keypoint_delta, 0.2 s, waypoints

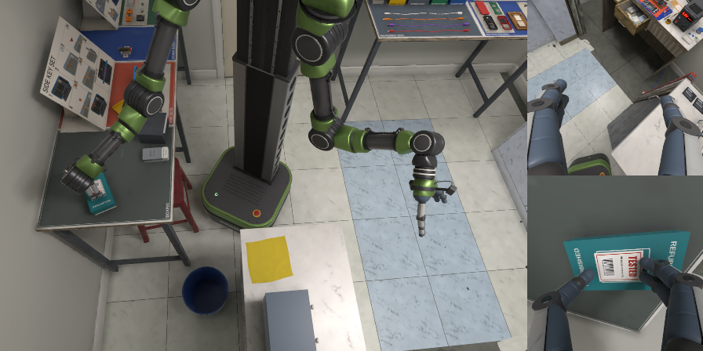R -584 1270 591, -5 100 8, 47 10 -88, 63, tips 0 -38 145, 12 41 146, -12 41 146. L 587 987 391, 47 77 -44, -62 -7 -78, 126, tips 0 75 145, 12 -74 147, -12 -74 147. Base. Camera 1332, 6 89 46, 100 -6 0

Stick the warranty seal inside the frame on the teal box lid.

R500504501508502485491499517t500500500i500492501m500491500 L499500500501500500501499500 B500500500
